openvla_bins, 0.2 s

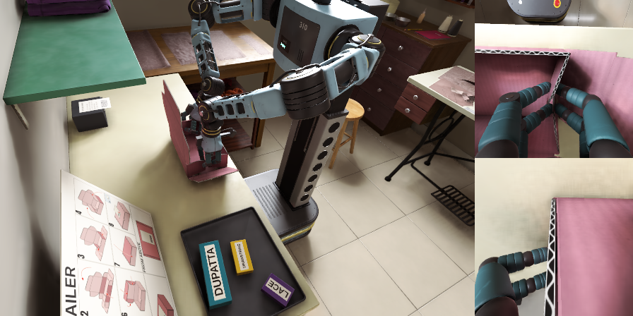R -206 -106 1084, -52 73 45, 43 68 -60, 9, tips 19 -10 105, 19 15 108, -19 13 105, -19 -11 104. L -101 15 934, -13 72 68, 44 66 -61, 0, tips 18 4 128, 19 -10 128, -19 -7 127, -19 7 128. Base. Camera 1517, 7 -70 -71

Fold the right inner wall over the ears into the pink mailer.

128 128 127 128 128 128 17 128 129 128 128 127 127 128 127 128 128 128 128 128 128 128 128 128 128 0 128 128 128 128 128 128 128 128 128 128 128 128 128 128 128
